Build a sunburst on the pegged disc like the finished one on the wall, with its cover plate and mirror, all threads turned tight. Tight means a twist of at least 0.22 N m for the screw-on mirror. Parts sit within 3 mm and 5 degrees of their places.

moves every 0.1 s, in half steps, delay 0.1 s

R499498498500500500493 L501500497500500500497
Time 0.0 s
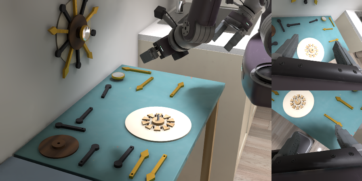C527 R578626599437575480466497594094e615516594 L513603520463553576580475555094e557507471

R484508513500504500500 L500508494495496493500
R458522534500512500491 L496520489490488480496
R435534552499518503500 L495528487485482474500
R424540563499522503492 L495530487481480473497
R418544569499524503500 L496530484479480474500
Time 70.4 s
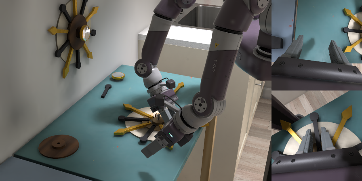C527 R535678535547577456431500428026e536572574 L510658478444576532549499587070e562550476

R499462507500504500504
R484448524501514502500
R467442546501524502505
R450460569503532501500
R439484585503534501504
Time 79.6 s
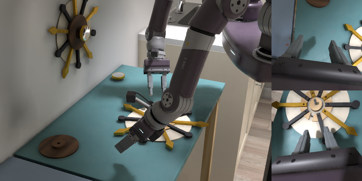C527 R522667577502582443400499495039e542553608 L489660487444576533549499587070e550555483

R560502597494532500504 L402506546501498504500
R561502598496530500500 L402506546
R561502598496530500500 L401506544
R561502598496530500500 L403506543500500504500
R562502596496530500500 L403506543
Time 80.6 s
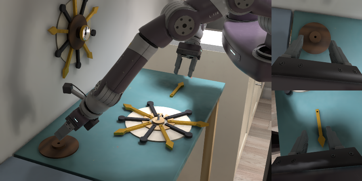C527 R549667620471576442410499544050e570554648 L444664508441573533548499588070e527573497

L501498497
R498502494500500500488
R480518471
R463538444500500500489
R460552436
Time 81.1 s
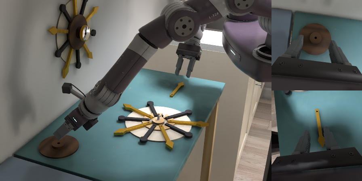C527 R547669618471576442410500544038e568556647 L444664508440573533548500588070e527573497

R466554447
R481538469e465538488
R496516489e480518504
R502504499e493506505
Re500502500
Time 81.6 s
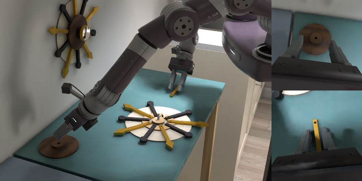C527 R540680608472576442410500544030e558566641 L443664508440573533548500588070e527573497

hold
R502498499500500500470
hold
hold
hold
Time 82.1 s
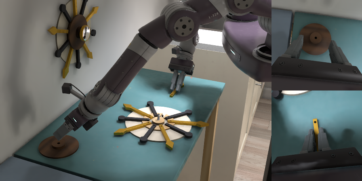C527 R540680608472576442410500544011e559566641 L443664508440573533548499588070e527573497

hold
hold
R502480499
R500460496
R495440476
R487432451
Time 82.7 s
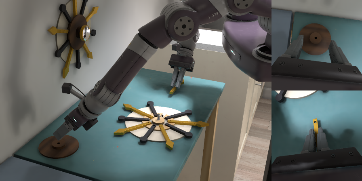C527 R540675608472577442410500544011e559562640 L443664508440573533548500588070e527573497

R479450420e475454432
R474476396498498501500
R471494389
R472498386
R473500388496498501500e465506402
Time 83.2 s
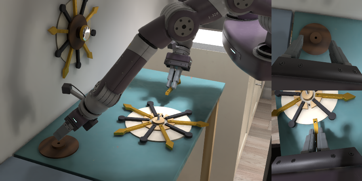C527 R534667585473577443410501543011e553553621 L443665508440573533548499588070e527573497

R475508394e469514407
R482530421
R490546452e471550455
R496534480
hold
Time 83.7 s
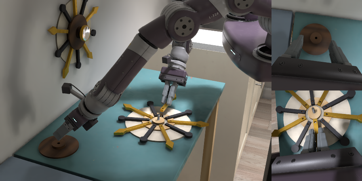C527 R528673565473577442409501542011e546559600 L443664508440573533548500588070e527573497

R503502501
hold
hold
R505502502
R506504504
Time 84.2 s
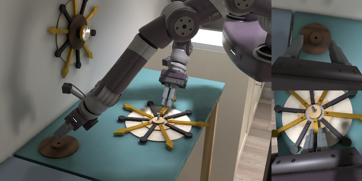C527 R528674565473577442409500542011e545561600 L444664508440573533548499588070e527573497

R505506502
R503506501501498502500
R503506501
R503508501500500500500
R503512501
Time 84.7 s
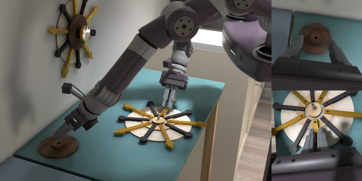C527 R529676566473577442409500542011e545563600 L443664508440573533548499588070e527573497

R503514501
R503510501
hold
hold
R503500501500500500515
hold
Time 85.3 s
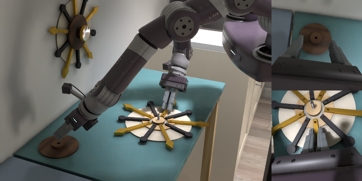C527 R529679566473577442409500542011e544565600 L443664508440573533548499588070e527573497

hold
hold
R502490499 L490510506500500500494
R502476499 L468534517
R505458507500498500519 L459554523498500501496
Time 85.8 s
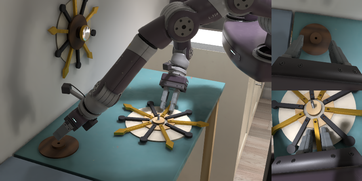C527 R529678566473577442409500542026e544565600 L442665508440573533548499588064e526574497

R509438518500492500500 L463562521
R521434537500488500540 L476550516
R535448561500486500524 L490526508
R536466559500488500500 L499506503
R522486532
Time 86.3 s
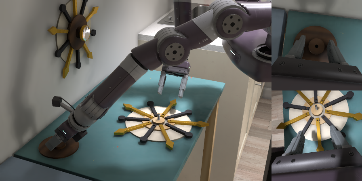C527 R533665573477577440407500536069e547551608 L435678512440573533548500588060e523591500

hold
hold
L502500499500500500460
L503498501500500500460
R503498501 L503496501500500500460
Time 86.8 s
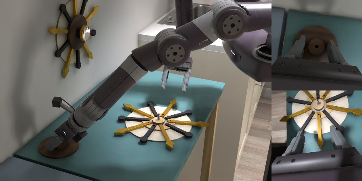C527 R535663577479577439406500533069e548550612 L434678512440573533548500588048e523592500

L503496501500500500490
L504498500501500502490
L504498500501500502490
L502496499
hold
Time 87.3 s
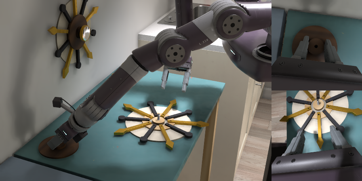C527 R535663577479577439406500533069e548550612 L435678513440573533548500588043e523592500

hold
hold
hold
R520488535500494500513
R538476569501488502500 L503494501
R540476574501488502500 L505476502
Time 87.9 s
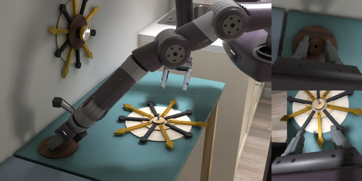C527 R537662579480577439405500532082e549549615 L434678512440573533548500588043e523592500

R534482559500490500500 L508456503
R522490532 L526436511500512500500
L553430524499526498500
R503498501502498499500 L582452538499534498500
R502498499 L603482547501538497500
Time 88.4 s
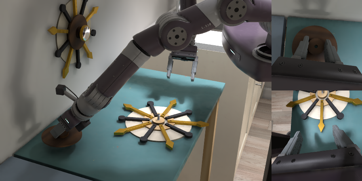C527 R543658591483576438403500525082e553545628 L439667515442573537554501584043e524578500

L614498554502540499500
L617500555502542499500
L615502555501540497500
L614502554501540497500
L616502553502540499500
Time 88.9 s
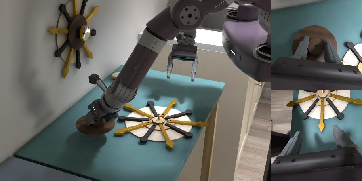C527 R543658591484577438403500524082e552545628 L467665528458573554579501561043e532566501

L618502552502540499500
L618502552502542499500
L618502552499542498500
L618502552499540498500
L614500547502538499500
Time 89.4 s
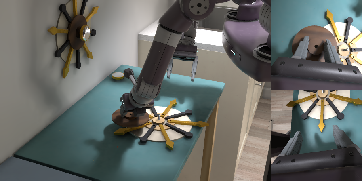C527 R543658591484577438403500524082e552545628 L496666541479573565595501530043e538561505

L603500543502536499500
L585500535502530499500
L551500520502518499500
hold
L504498500499502498500
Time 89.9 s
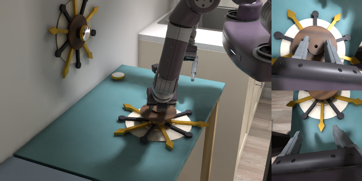C527 R543658591484577438403500524082e552545628 L519666551497573568600501504043e542558510

hold
hold
L500502500
L501506502
L501508502
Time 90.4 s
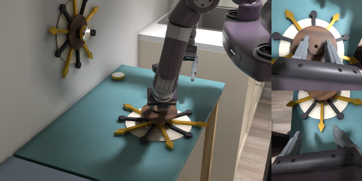C527 R543658591484577438403500524082e552545628 L519667551498573568600500503043e542558511

L500506500
L501506497
L502508499
L502510499
L502510499
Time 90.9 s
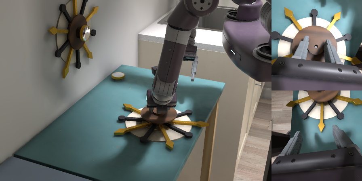C527 R543658591484577438403500524082e552545628 L519669551498573568600500503043e541561511

L502506499
hold
hold
hold
L502510499
L502520499
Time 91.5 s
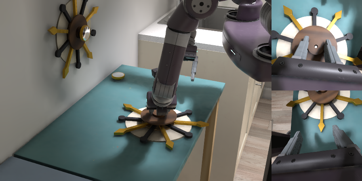C527 R543658591484577438403500524082e552545628 L519671551498573568600500503043e541562511

L501520497
L501512497
hold
hold
L503500501
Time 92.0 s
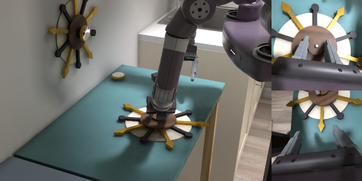C527 R543658591484577438403500524082e552545628 L519674551498573568600500503043e540566511

hold
L502500499500500500515
hold
L502500499
hold
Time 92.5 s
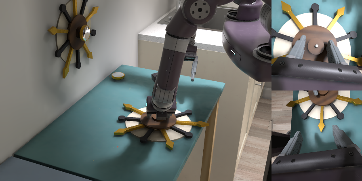C527 R543658591484577438403500524082e552545628 L519675551498573568600500503058e540566511

R489500511504496499500 L502492499
R467506530512488497500 L502478499
R446512547520482496497 L503460492503498501500
R436512556523478497500 L506444476507494501500
R431512560525476499500 L510450451509490501496
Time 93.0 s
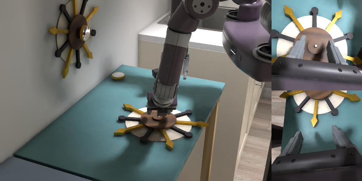C527 R535660598491582444401500515079e548544628 L519669550496573569600500505058e541562510

R430512562527476498500 L514472428511488500500
R428512563528476500496 L519496413512486502500e522512425
R426512564529476502500 L519510406512486502500e522526420
R428512563527478502500 L516522421509488501500
R428512563527478502500 L512536448506494500500
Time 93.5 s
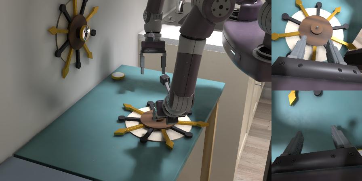C527 R516664615502593464400500493075e537544628 L522665530487566574599501517054e546560494

R427512566527476504500 L509534473
R425512566526476507500 L504518490
R425512566526476507500
R425510566526476507500
R431508560525478507500
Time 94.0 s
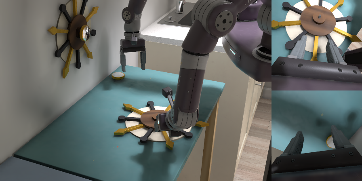C527 R496667632504599486404500471075e529551628 L523671525486564575598500518054e547567487

R439508552521480509500
R458504536516486507500
R481500518
hold
R504498499501500502500
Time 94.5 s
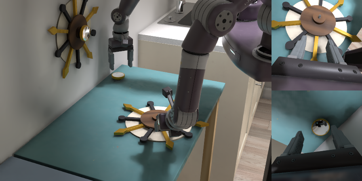C527 R484669642501600500408500460075e526558628 L523671525486564575598500518054e547566487

hold
hold
R491522499
R482544498
R485554500
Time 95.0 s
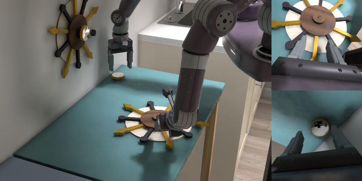C527 R483672642500600500409500460075e526559628 L524671525486564575598500518054e547566487

R494548500
R500532500
R502514499
hold
hold
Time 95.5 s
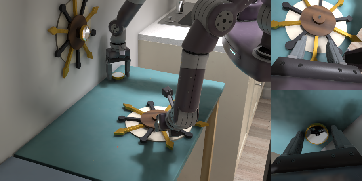C527 R481681642500600500409500460075e524570628 L524671525486564575598500518054e547566487

R502498499500500500460
R502498499500500500460
R502498499500500500460
R502498499500500500490
R502498499500500500490
R502498499500500500490
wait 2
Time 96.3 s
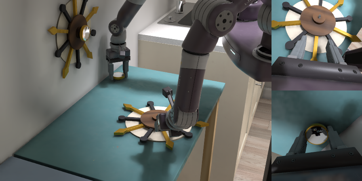C527 R481681642500600500408500460056e524570628 L524671525486564575598500518054e547566487

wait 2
R502480499
R503458497500498500500
R509436484500488500500
R518428465500478500500
R529446437500470500500
R539476414499464498500
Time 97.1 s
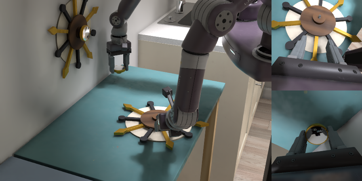C527 R483670638499600500412500453056e525558625 L523671525486564575598500518054e547566487

R543496403499462498500
R544500399500462500500
R544502401498462501500
R546500400497462499500
R545500402499462498500
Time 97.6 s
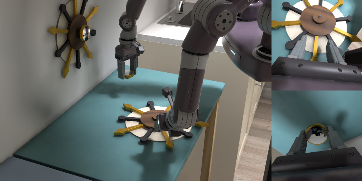C527 R494668612499600500435500424056e527548607 L523671525486564575598500518054e547566487

R544500401500462500500
R545502402498462501500
R544502401497464499500
R546502400499464498500
R544500401500462500500
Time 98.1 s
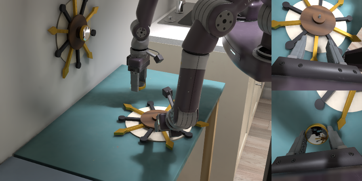C527 R504668589500600500460500408056e530546593 L524671525486564575598500518054e547566487

R545500402497462499500
R545502402497462499500
R545502402498462501500
R543500403498464501500
R539500414497468499500
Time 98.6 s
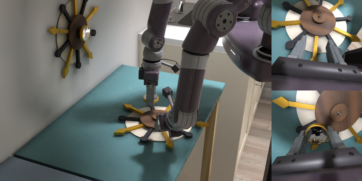C527 R515669564500600501493501400056e537546574 L524671525486564575598500518054e547566487

R532500429497468499500
R520500458499458498500
R509500486500446500500
R502498499498440501500
R501498502498442501500
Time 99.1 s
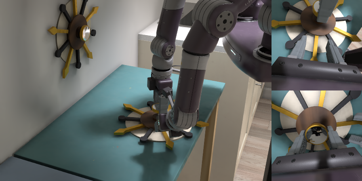C527 R521669549500600500529500404056e542547563 L524671524486564575598500518054e547566487

R501498502500462500500
hold
hold
R503498501
hold
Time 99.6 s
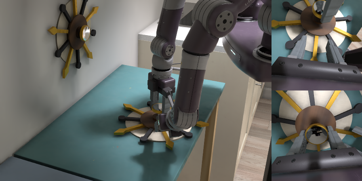C527 R521669549500600500554500416056e542546564 L524671524486564575598500518054e547566487

hold
R501498504
hold
R503498503
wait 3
R497500503
R493502505
R495502504
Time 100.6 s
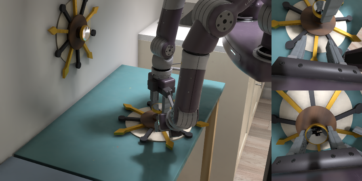C527 R521669549500600500554500416056e542547564 L524671524486564575598500518054e547566487

R499504503
R501506502
R503508501
R503510501
R503510503
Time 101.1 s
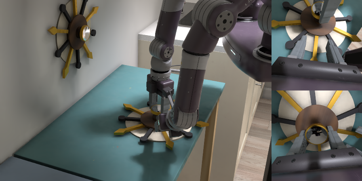C527 R520671549500600500554500416056e541548564 L524671524486564575598500518054e547566487

R501506504
hold
hold
R501502502500544500500 L501526502
R501500502500590500500 L501550502500498500500
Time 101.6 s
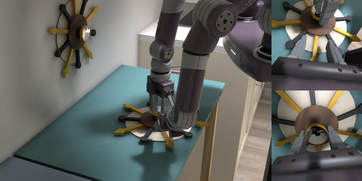C527 R520672549500600500552500415056e540549564 L524671524486564575598500518054e547567487

R501500502500612500500 L501546502
R501500502500614500500e499502498 L501526502e508528503
R503500501500616500500 L503512503
R501500502498614501500
R501500502498612501500
